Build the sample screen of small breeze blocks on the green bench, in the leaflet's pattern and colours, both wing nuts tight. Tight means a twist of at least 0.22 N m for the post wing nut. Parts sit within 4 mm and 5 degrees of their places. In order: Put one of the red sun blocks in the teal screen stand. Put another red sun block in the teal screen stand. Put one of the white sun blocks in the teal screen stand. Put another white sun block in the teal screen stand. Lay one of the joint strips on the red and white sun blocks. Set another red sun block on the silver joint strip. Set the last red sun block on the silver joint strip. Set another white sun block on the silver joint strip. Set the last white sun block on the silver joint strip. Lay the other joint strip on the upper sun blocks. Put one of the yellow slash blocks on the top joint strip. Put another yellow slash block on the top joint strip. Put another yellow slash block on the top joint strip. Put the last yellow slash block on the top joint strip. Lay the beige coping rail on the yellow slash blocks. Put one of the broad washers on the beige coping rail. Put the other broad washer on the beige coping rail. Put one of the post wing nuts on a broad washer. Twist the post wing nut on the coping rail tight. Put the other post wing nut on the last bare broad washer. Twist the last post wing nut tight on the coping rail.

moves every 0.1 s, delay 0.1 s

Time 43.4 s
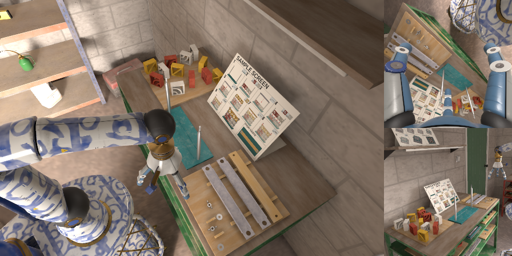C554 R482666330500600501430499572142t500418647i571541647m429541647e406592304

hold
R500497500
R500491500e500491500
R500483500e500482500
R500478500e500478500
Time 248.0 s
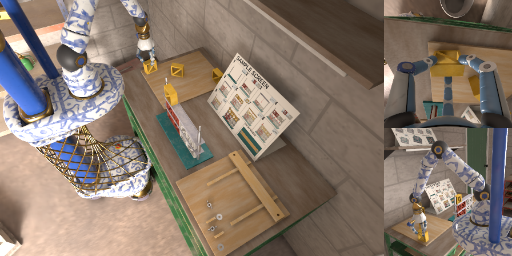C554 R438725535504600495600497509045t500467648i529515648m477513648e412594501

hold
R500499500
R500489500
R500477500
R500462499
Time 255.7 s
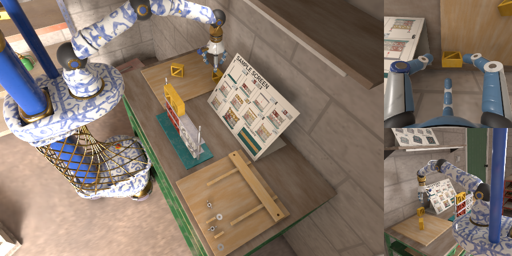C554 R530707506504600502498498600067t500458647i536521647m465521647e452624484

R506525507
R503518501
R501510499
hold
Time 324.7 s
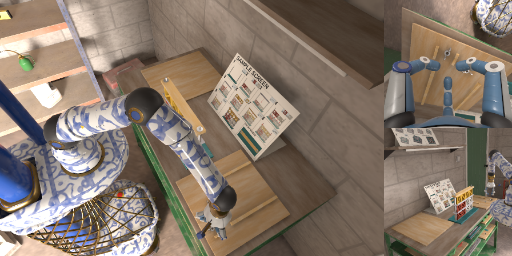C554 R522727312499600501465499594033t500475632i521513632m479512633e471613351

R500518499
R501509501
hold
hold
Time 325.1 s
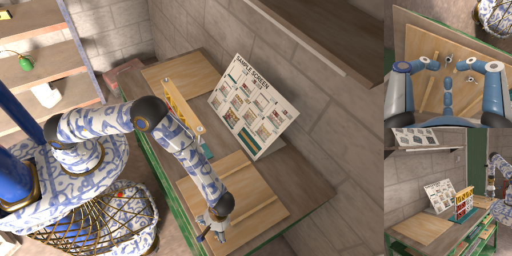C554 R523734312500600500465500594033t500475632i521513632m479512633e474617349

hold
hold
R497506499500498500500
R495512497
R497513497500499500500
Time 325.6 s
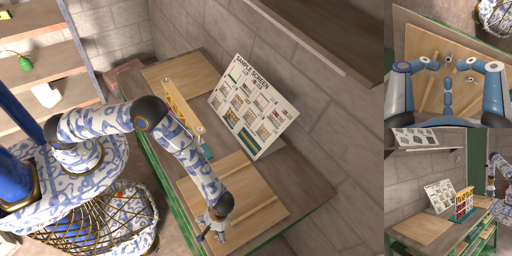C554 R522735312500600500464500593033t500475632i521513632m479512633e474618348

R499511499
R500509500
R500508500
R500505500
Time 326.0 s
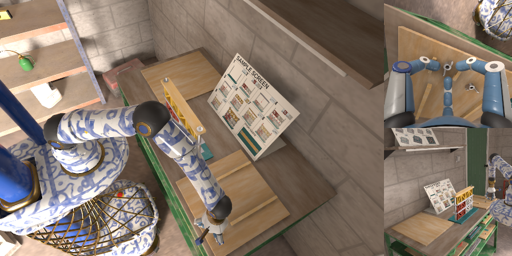C554 R521740311500600500463500593033t500475632i521513632m479512633e475621347

hold
hold
Rt500503500i498498500m502499500
Rt500505500i496497500m504498500
R499500501
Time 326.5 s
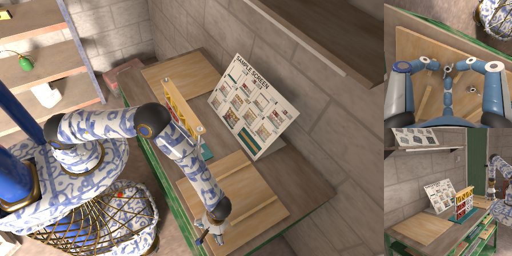C554 R521741311500600500463500593033t500476632i521512632m479512633e475622346

Rt500504500i496498500m504498500
Ri496498500m504498500
Rt500503500m503498500
Rt500500499i498499499m502499499
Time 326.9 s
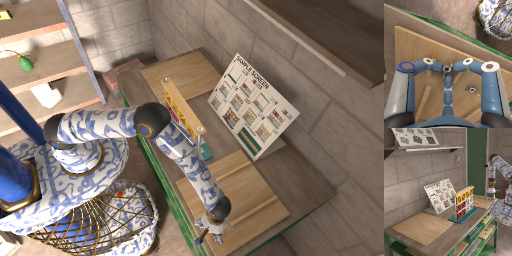C554 R521741311500600500463500593022t500481632i516510633m484510633e475621347

Rt500503498i495497497m505497497
Rt500499500i499500500m501499500
Rt500502500i497498499m503498499
Rt500500502i502501502m498501502
hold
Rt500500501m498501501
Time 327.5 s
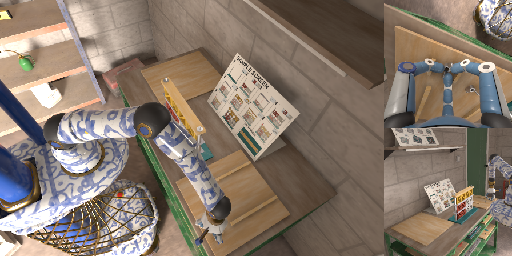C554 R521741311500600500463500593015t500483632i513508632m487507632e475621347

hold
R500500500500501500500
R500500500500506500500
R500499500500512500500
R500499500500515500500e503502507
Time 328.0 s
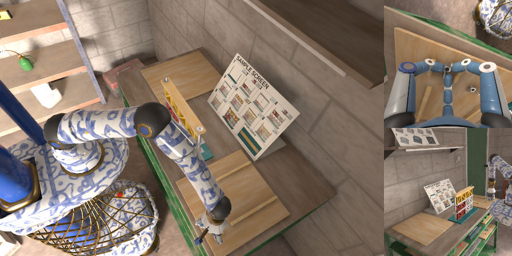C554 R521741311500600500467500594017t500483633i514508633m486508633e475622347

R500500499500516500500
R499500497500512500500
R497500495500507500500
R496500494
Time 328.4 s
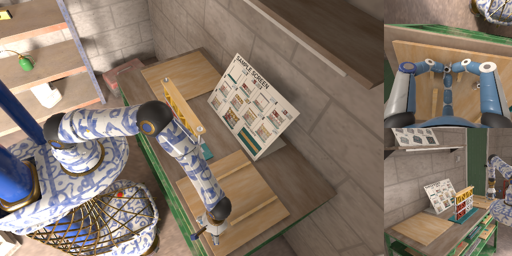C554 R521741311500600500488500599017t500483633i514508633m486508633e476622349

R496500494
R497500496
R499499498
hold
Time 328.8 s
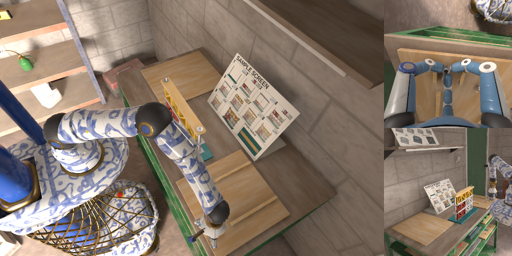C554 R519741308500600500490500600017t500483633i514508633m486508633e476622347

hold
R500500500
hold
Rt500498500i502501500m498501500
Rt500492500i507504500m493504500
Ri507504500m493504500
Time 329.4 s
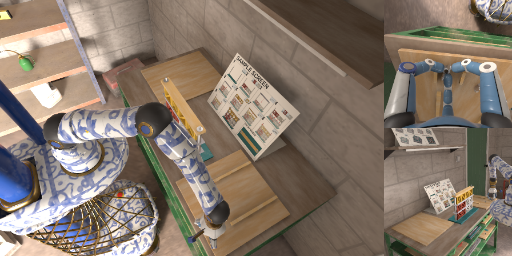C554 R520741308500600500490500600018t500483633i515508633m486508633e476622347

hold
hold
hold
hold
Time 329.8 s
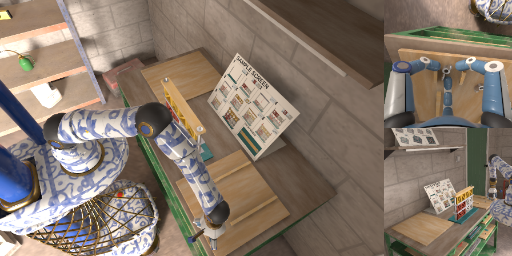C554 R520741308500600500490500600033t500475633i521512633m479512633e476622347

hold
R500499500
R500496500
R500493500
R500489501500499500500
R500488501
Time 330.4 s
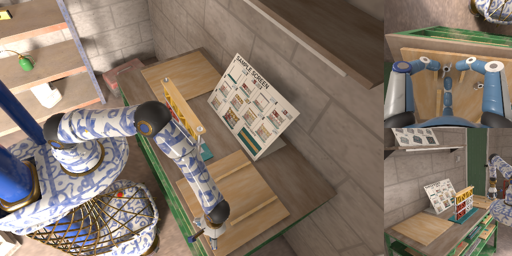C554 R520739308500600500490500600033t500475633i521512633m479512633e476621347

R500493501500499500500
hold
hold
hold
R500499500
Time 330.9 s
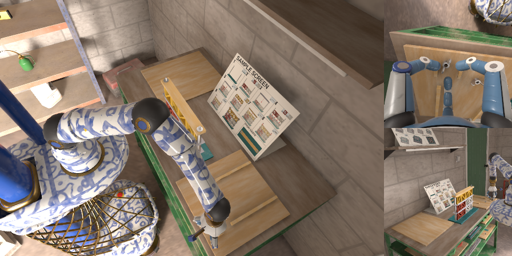C554 R520736308500600500489500599033t500475633i521512633m479512633e475619348

hold
hold
hold
R502504500
R504508500500501500500
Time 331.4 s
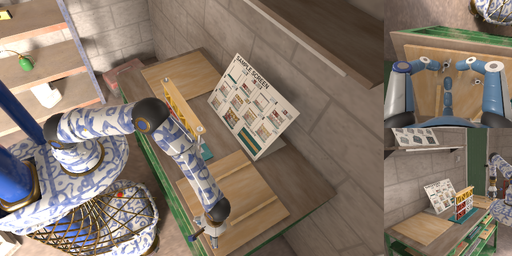C554 R520736308500600500489500599033t500475633i521512633m479512633e475619348

R503510499
R500511500
R500511500
R500509500
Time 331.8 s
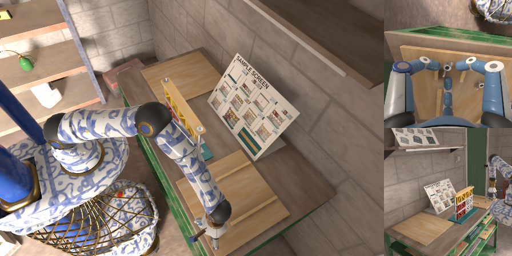C554 R521741308500600500490500599033t500475633i521512633m479512633e476622347

R500505500
hold
R500501500
hold
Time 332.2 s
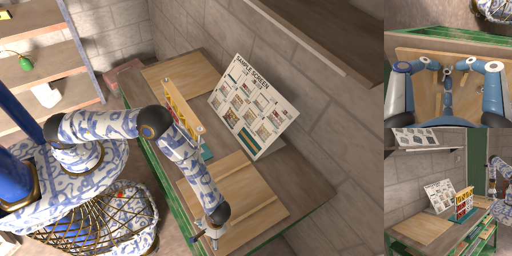C554 R521743308500600500490500599033t500475633i521512633m479512632e477624347

hold
R500500500t500506500i496497500m504498500
hold
Ri496498500m504498500
Rt500504500i496498500m504498500
Ri496498500m504498500
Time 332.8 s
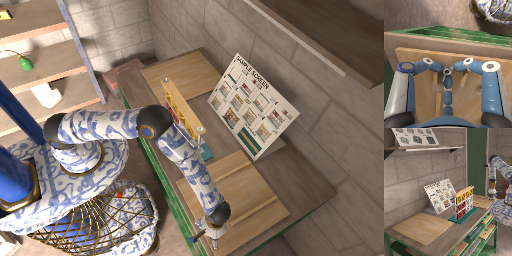C554 R521743308500600500490500599024t500481633i517510633m483510632e477624347

Rt500503500i496498500m504498500
Rt500504500i496498500m504497500
Rt500504500i496498500m504497500
R500500500t500499500i496497500m504497500
